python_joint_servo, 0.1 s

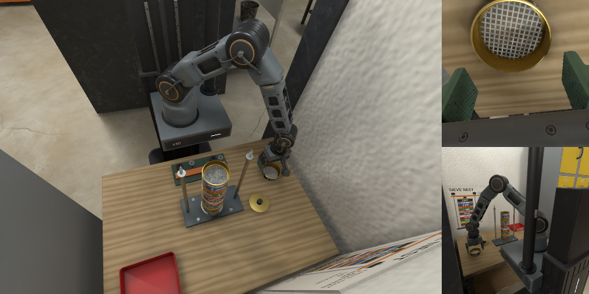R joints -47 42 109 0 30 48, 353 318 58, 0 0 -100, -1 -100 0, 94. Torso joints 486. Base. Camera 689 -90 807, -52 25 -82, 33 94 8
arm.servo_j([-0.825, 0.726, 1.895, 0.004, 0.526, 0.832])
arm.gripper.move(0.094)
torso.move(0.486)
base.move(0.000, 0.000, 0.000)

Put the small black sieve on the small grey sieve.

arm.servo_j([-0.809, 0.745, 1.865, 0.005, 0.537, 0.816])
